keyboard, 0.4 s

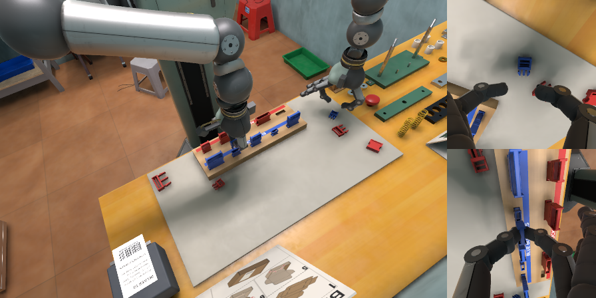R -34 540 419, -6 98 16, -49 -17 86, 0, tips 0 -7 143, 23 79 145, 0 6 146, -23 87 142. L 285 582 565, -5 100 -3, 79 2 -61, 32, tips 0 26 129, 23 -103 129, 0 -24 131, -23 -102 129. Base. Camera 646, -10 80 59, 99 12 0

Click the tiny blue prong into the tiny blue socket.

R> a1 f7 w1 L> d5 f13 w5 i1 l3
